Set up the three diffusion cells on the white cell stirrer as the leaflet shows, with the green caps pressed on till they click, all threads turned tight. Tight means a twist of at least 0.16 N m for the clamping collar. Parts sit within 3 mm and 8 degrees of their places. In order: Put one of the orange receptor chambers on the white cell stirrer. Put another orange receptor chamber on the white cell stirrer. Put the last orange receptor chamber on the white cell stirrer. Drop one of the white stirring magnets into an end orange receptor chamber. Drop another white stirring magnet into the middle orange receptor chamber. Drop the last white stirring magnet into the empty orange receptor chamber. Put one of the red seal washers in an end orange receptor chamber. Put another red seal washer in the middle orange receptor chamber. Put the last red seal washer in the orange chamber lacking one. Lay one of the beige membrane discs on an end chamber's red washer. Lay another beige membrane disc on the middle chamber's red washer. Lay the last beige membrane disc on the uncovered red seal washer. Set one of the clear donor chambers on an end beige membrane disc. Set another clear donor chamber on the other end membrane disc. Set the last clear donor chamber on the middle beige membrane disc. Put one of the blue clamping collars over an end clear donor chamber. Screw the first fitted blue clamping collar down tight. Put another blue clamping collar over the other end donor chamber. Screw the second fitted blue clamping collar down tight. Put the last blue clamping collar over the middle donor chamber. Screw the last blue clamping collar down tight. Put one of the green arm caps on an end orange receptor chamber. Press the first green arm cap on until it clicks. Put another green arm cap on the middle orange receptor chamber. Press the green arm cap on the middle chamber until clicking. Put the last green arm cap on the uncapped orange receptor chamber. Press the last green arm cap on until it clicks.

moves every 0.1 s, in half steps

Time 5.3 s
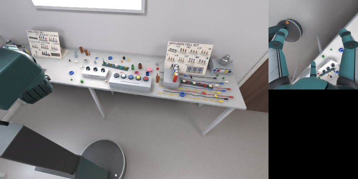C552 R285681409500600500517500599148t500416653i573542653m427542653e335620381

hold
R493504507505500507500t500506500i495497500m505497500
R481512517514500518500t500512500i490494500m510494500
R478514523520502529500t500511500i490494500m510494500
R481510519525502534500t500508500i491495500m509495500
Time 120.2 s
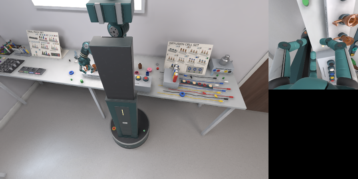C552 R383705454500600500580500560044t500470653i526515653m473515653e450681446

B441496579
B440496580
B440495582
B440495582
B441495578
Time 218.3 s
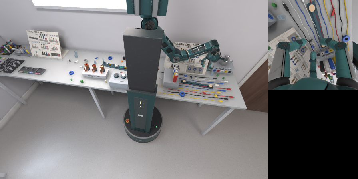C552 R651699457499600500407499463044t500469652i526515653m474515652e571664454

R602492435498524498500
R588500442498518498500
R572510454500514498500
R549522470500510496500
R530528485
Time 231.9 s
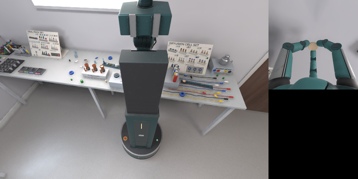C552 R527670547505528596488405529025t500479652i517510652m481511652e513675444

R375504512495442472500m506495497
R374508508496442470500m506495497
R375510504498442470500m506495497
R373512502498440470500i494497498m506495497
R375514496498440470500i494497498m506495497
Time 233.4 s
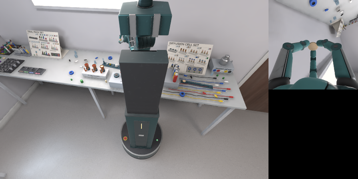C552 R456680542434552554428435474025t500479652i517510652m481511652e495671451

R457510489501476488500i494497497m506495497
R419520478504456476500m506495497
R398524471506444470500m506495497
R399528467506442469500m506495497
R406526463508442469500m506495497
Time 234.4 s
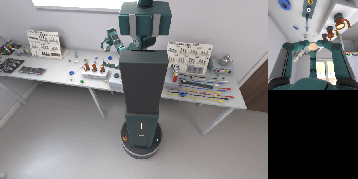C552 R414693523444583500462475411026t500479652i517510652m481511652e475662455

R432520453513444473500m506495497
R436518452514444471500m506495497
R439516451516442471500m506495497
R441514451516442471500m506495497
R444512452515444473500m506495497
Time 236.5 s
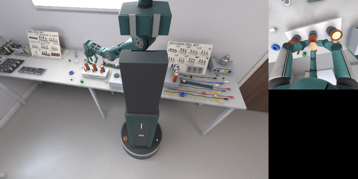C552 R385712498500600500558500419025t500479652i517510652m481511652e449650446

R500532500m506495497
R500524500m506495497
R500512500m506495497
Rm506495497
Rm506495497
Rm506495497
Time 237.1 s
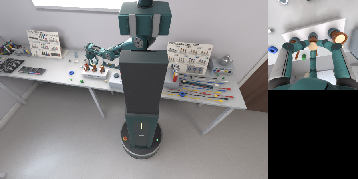C552 R385717498500600500558500419025t500479652i517510652m481511652e449649446

Rt500504499i495498498m504496498
Rt500501499i498499499m502499499
Rt500499500i501500500m499500500
Rt500499500i501501500
Rt500498500i502501500m499501500
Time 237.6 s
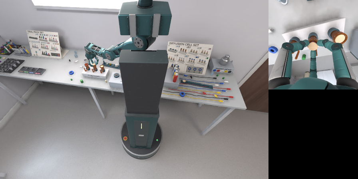C552 R385717498500600500558500419029t500477652i519511653m479512652e449649446

Rt500497500i502501500m498501500
Rt500497500i503502500m497502500
Rt500497500i504502500m498501500
hold
hold
hold
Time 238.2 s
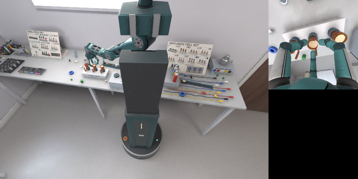C552 R385717498500600500558500419037t500473652i523513653m477513652e449649446

hold
R500472500t500496500i503502500m496502500
R502442501
R509416498
R526410496498502499500
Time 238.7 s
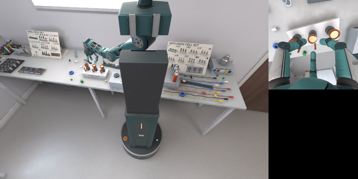C552 R386704497500600501558501419044t500469652i526515653m473515652e450651445

R558422493498506499500
R592448487498508499500
R617474481500510500500
R627490480500514500500
R632500479499516498500
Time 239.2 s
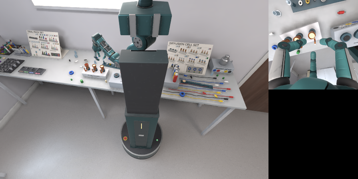C552 R412694494499600501550502414045t500469652i526515653m473515652e465665441

R630502479499516498500
R629504480499518498500
R629504480499520498500
R632502479499522498500
R632502479499524498500
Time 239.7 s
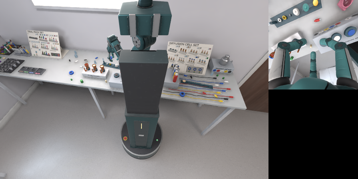C552 R445695488499600501535501406045t500469652i526515653m473515652e484677432

R629502481499528498500
R629502481498530499500
R629502481498534499500
R629504481499536498500
R629502481499540498500
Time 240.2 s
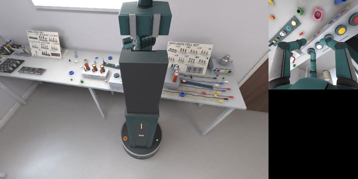C552 R478695483499600500507500400045t500469652i526515653m473515652e498682422

R632502479499542498500
R632502479499546498500
R631502481499548498500
R629502481501552498500
R629502481501552498500
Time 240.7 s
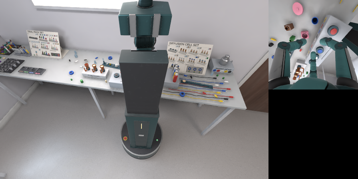C552 R511695477498600500466500406045t500469652i526515653m473515652e505683414

R631502481499554498500
R633502482499554498500
R631502481499552498500
R631502481499550498500
R631502481499546498500
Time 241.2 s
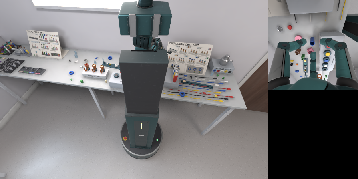C552 R544695472498600500428499430045t500469652i526515653m473515652e510683416

R634502480499544498500
R634502480499540498500
R633500482499538498500
R633500482499534498500
R634502480501532496500
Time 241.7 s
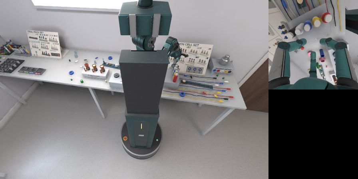C552 R577695466498600500410499457045t500469652i526515653m473515652e523680424

R634502480501528496500
R632504479499526498500
R627518482499522498500
R616542483501520498500
R582574489501514498500
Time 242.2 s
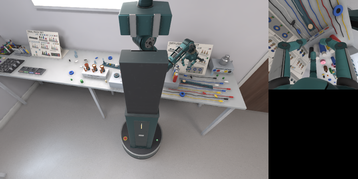C552 R608701461499600500403499477045t500469652i526515653m473515652e540674428

R543596493
R516598496
R504588499
R500570500
R499552502
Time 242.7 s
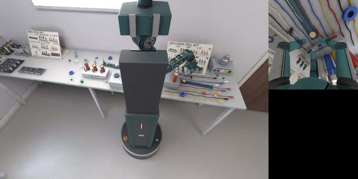C552 R611722461499600500402499478045t500469652i526515653m473515652e538675425

R500530500
R500512500
hold
hold
R501520504501498498500
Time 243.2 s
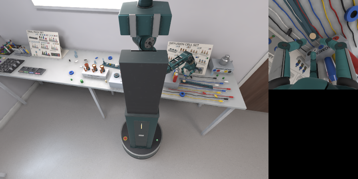C552 R612725461500600500402500478045t500469652i526515653m473515652e537676425

R502540509
R502552509500498500500
R502548507
R501542502
R498532499
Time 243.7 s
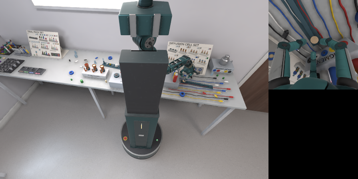C552 R612737462500600500403500477045t500469652i526515653m473515652e537675426

R498516499
hold
R500500500
hold
R500502500
R500516500
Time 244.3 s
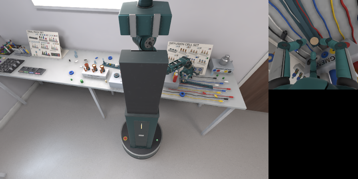C552 R612739462500600500403500477045t500469652i526515653m473515652e537675425

R502528501
R502532499
R501528498
R498518499
hold
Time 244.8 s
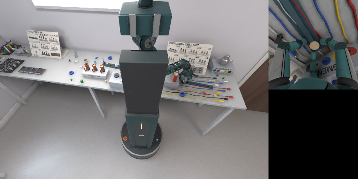C552 R612745462500600500403500477045t500469652i526515653m473515652e538675426

hold
R500498500
Rt500502500i497498499m502499500
Rt500505500i495497499m504498500
Ri496497500
Rt500504500i496498500m504498500
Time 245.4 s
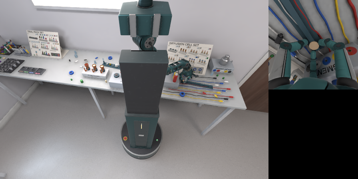C552 R612745462500600500403500477036t500474652i522513652m476514652e538675426

Rt500504500i496498500m504498500
R500500500t500504500i496498500m504498500
Rt500504500i496498500m504498500
Rt500504500i496498500m504498500
Rt500501499i499499499m501499499
Rt500504498i494497497m505497497
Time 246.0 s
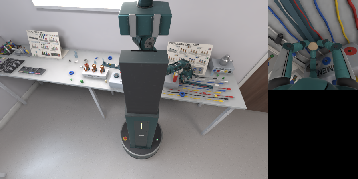C552 R612745462500600500403500477027t500478653i518511653m480511653e538675426

Rt500505498i493496497m507496497
hold
hold
hold
R500472500
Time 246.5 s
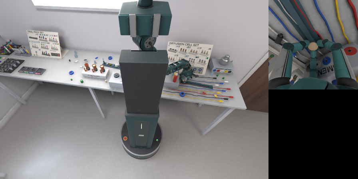C552 R612745462500600500403500477026t500479652i518510652m481511652e538675426

R500442500
R500414500
R498402499
R499390502500502500500
R499388502498504499500
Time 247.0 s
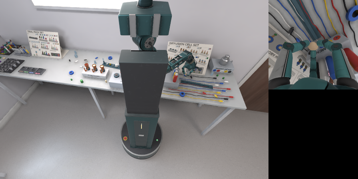C552 R612721462501600500403501477026t500479652i518510652m481511652e537675426

R499386502
R493390504499504502500
R474398520499498502500
R451418537499492502500
R427448555499484502500
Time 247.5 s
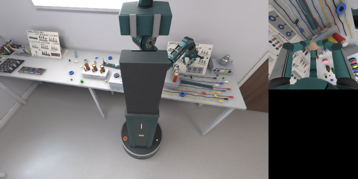C552 R605695467501600500403501475026t500479652i518510652m481511652e541672431

R413478564499480502500
R408496567499478502500
R407500569500478500500
R407500569500476500500
R406502566499474502500
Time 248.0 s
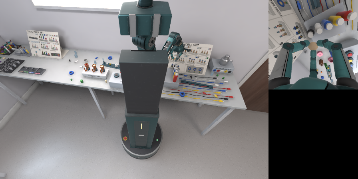C552 R581694485501600500410501456026t500479652i518510652m481511652e531675436

R408502567499474502500
R407502569499474502500
R407502569500476500500
R408506567502476501500
R416526560501478502500
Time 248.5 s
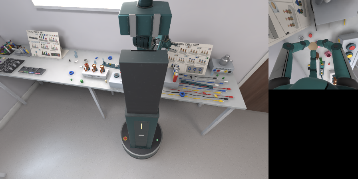C552 R557695502501600500422501437026t500479652i518510652m481511652e522675441

R428550553501480502500
R454572533
R477582517
R495576505500502500500
R500560500
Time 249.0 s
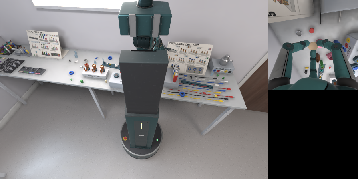C552 R549713509501600499426500433026t500479652i518510652m481511652e516677439

R502534499
hold
R500500500
hold
hold
B501500506
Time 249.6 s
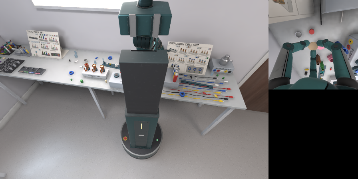C552 R549716508501600499426500433026t500479652i518510652m481511652e516678437

B502500516
B504500529
R498500501 B505500541
B507500551
B508500561
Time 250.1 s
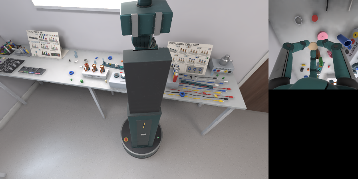C552 R532716516501600499436500424026t500479652i518510652m481511652e510678440

R497500501 B509501568
B510501575
B511501579
B511501580
B511501582
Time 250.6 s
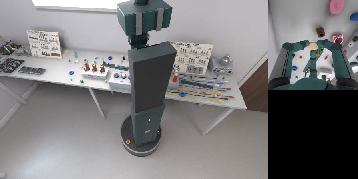C552 R495716524501600500459500409026t500479652i518510652m481511652e495678445

B510501581
B510501579
B510501573
B509501566
B508501559
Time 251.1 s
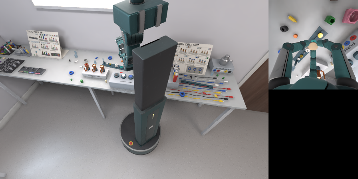C552 R459716522501600500484500401026t500479652i518510652m481511652e480678445

B506501550
B505500539
B503500527
R504500500 B502500516
hold
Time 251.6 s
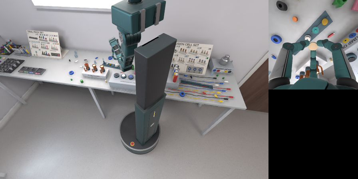C552 R445716518501600500495500400026t500479652i518510652m481511652e472678444

hold
hold
R474494494500492500500
R445488488500484500500
R419482484500478500500
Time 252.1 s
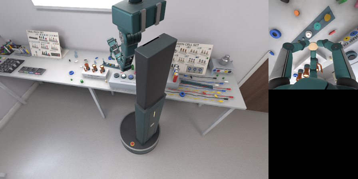C552 R438715517501600500502500400026t500479652i518510652m481511652e471677444

R408482482500474500500
R399478478500472500500
R395478478498472501500
R393476479499474503500
R393476479499474503500
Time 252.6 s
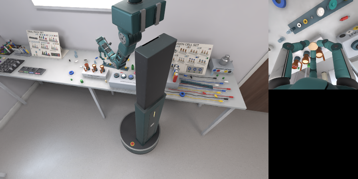C552 R412709511501600500526500404026t500479652i518510652m481511652e459673448

R394478476500474500500
R395478478500474500500
R393476479499476503500
R393476479499478503500
R395478478501478502500
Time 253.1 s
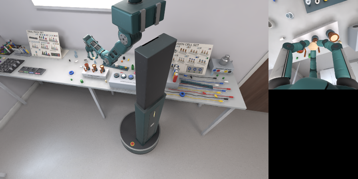C552 R384703506501600500547499412026t500479652i518510652m481511652e444664451

R399480478501480502500
R410488481501482502500
R425500486498486501500
R448516491498492501500
R469524495501496502500
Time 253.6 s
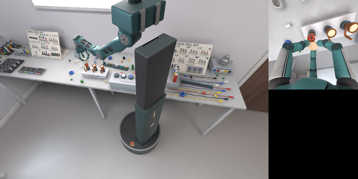C552 R365704502501600499557499418026t500479652i518510652m481511652e430652452

R489520497
hold
hold
hold
R500520500
